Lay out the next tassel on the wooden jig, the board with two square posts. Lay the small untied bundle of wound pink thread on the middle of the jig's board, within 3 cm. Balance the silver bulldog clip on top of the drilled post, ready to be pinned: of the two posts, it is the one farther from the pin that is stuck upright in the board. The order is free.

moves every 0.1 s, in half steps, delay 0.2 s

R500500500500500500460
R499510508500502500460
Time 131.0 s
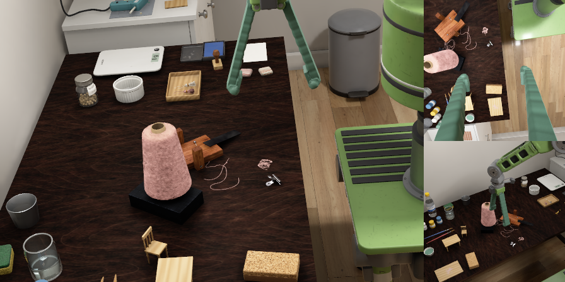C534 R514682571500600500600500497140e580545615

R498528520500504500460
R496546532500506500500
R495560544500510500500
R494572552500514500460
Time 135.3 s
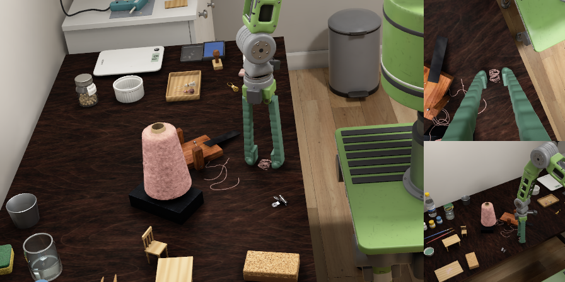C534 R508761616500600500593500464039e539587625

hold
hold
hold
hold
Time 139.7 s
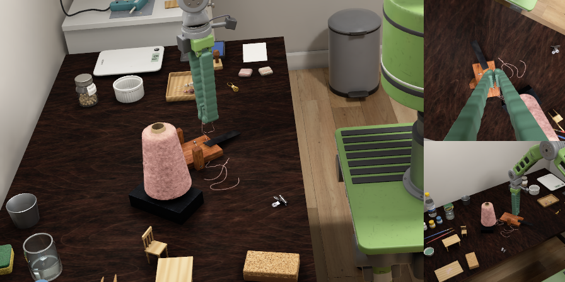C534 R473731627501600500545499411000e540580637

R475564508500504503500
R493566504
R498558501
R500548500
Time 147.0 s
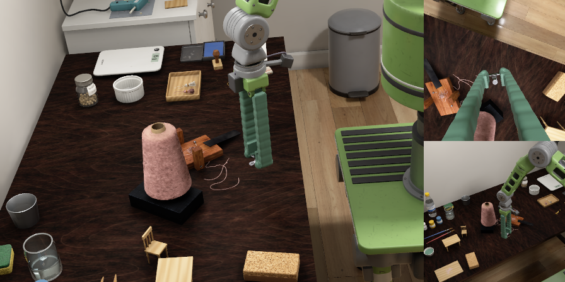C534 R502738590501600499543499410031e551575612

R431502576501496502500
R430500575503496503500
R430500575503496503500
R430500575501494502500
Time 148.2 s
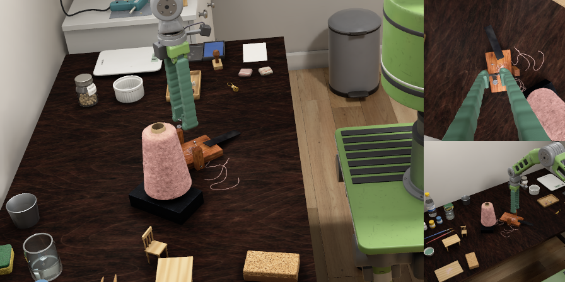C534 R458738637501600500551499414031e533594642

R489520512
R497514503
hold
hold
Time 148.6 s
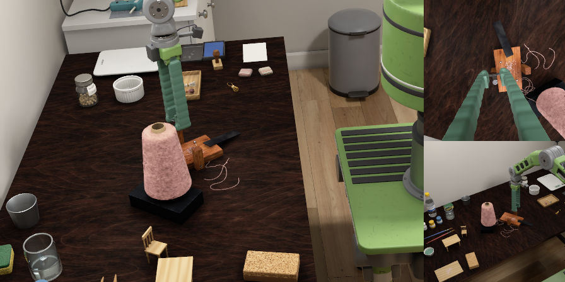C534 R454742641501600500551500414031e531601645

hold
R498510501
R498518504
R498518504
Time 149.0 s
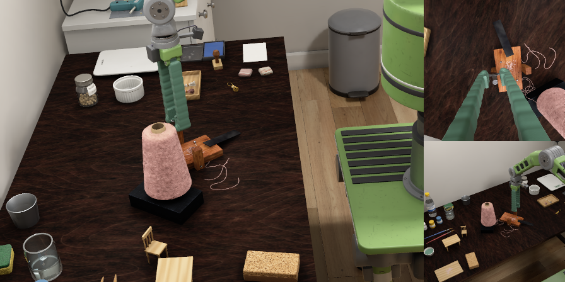C534 R454742641500600500551500414031e531601645

R498512501
R500506500
hold
hold
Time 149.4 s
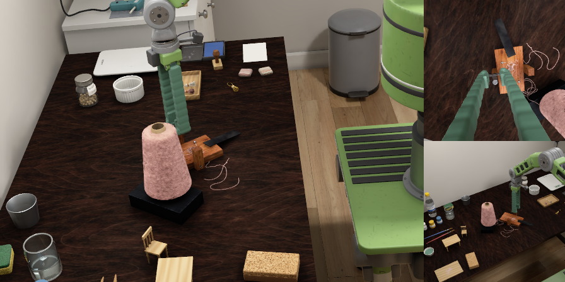C534 R454745642500600500551500414031e530604645

R500502500500500500521
hold
hold
hold
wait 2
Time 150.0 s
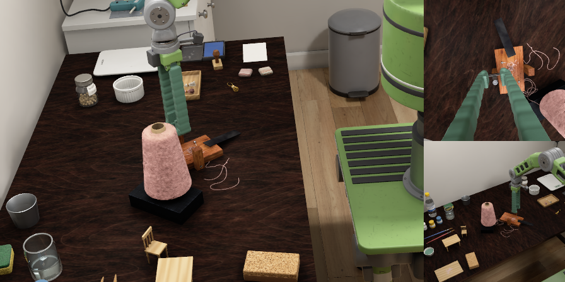C534 R454746642500600500551500414036e530604645

hold
hold
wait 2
R500486500
R502468499
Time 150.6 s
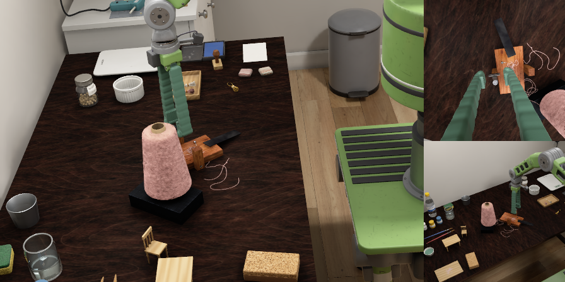C534 R454746642500600500551500414052e530604645

R504452499
R508446501
R514444501
R520446502
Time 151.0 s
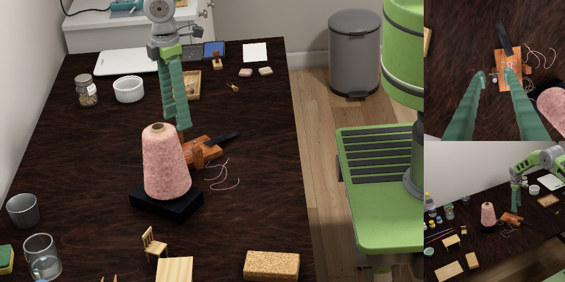C534 R454739642500600500551500414052e531599645

R523454502
R523462502
R518472500
R514480498
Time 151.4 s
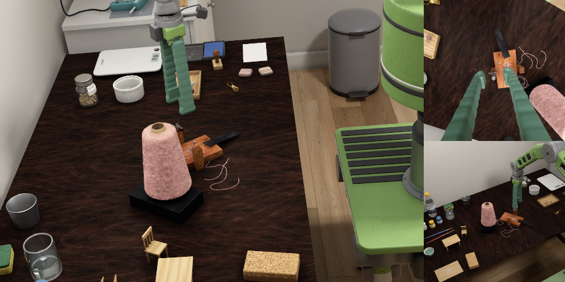C534 R457729642499600500551500414052e536588645

R507490499
hold
R501500502
hold
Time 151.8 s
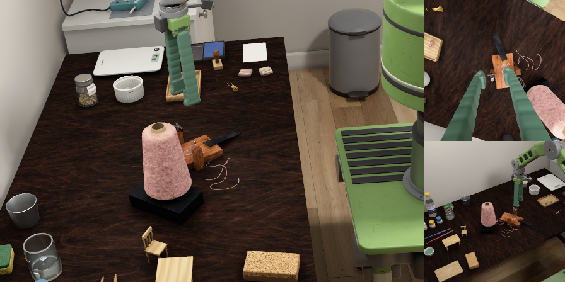C534 R461723642500600500551500414052e538582645

R500500500
hold
hold
hold
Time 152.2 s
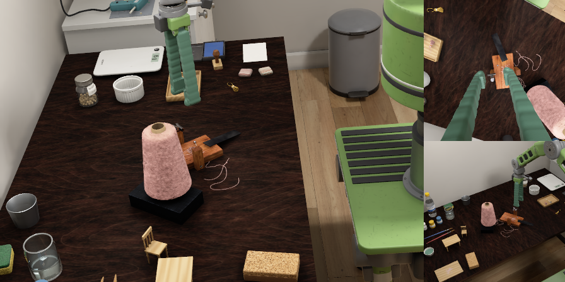C534 R461723642500600500551500414052e538582645

hold
hold
hold
hold
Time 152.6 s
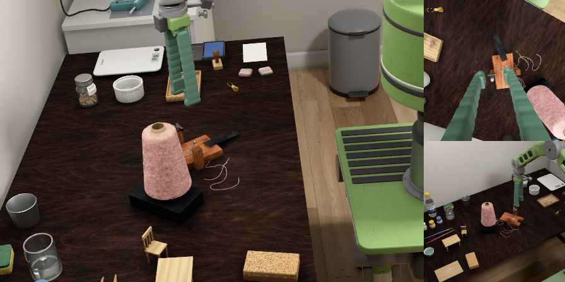C534 R461723642500600500551500414052e538583645

hold
hold
hold
hold
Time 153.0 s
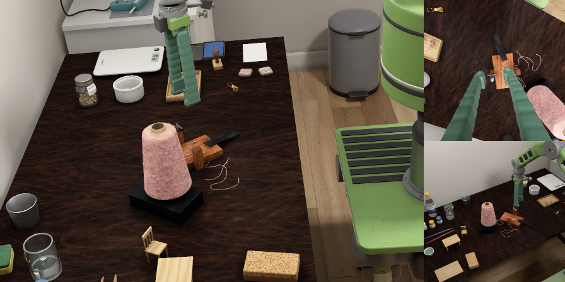C534 R461723642500600500551500414052e538583645

done
